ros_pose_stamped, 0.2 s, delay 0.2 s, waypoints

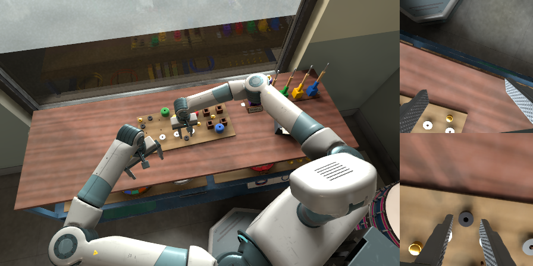R 679 -39 55, 0 0 -100, 44 90 0, 44. L 570 236 252, 0 0 -100, 0 100 0, 128. Base. Camera 143 285 1176, 39 -30 -87, -63 -77 -1
right_pose: {position: {x: 0.6794, y: -0.0392, z: 0.0549}, orientation: {x: -0.225, y: -0.974, z: 0.001, w: 0.001}}
right_gripper: {position: 0.0445}
left_pose: {position: {x: 0.5700, y: 0.2357, z: 0.2524}, orientation: {x: 0.000, y: -1.000, z: 0.000, w: 0.001}}
left_gripper: {position: 0.1280}
base: {forward: 0.0000, left: 0.0000, turn_left: 0.000}

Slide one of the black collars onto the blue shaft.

right_pose: {position: {x: 0.6791, y: -0.0393, z: 0.0279}, orientation: {x: -0.225, y: -0.974, z: 0.001, w: 0.001}}
left_pose: {position: {x: 0.5701, y: 0.2351, z: 0.2524}, orientation: {x: 0.000, y: -1.000, z: 0.000, w: 0.000}}
base: {forward: -0.0001, left: 0.0002, turn_left: -0.001}
